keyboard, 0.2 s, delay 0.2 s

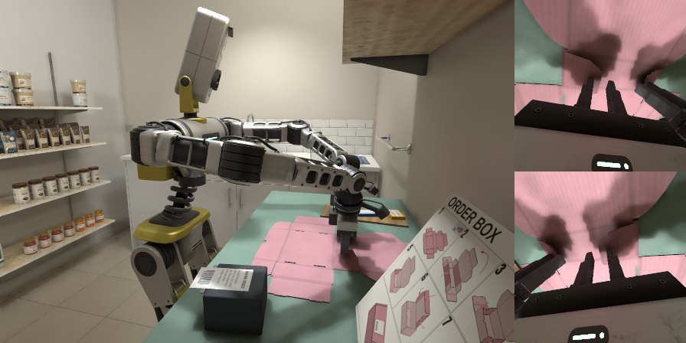R 239 365 748, 6 97 25, -25 26 -93, 24. L 265 364 847, -7 97 -24, -25 -25 -93, 24. Base. Camera 405, 0 20 98, 100 0 0

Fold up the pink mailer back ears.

R> a1 r6 s3 L> d1 r6 w3
